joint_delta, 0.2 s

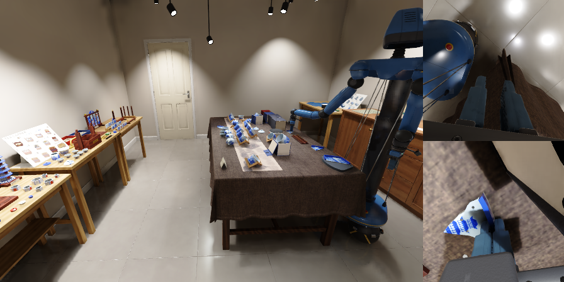R joints 73 27 64 0 -91 -32, 228 -708 801, 0 0 -100, -65 -76 0, 6. L joints 21 -17 127 0 -110 -98, 305 300 857, 0 0 -100, 98 21 0, 22. Torso joints 700. Base. Camera 1797 914 1504, -31 -88 -37, -94 34 -3

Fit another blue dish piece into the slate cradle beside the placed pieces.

R500500500500500500494 B500500500
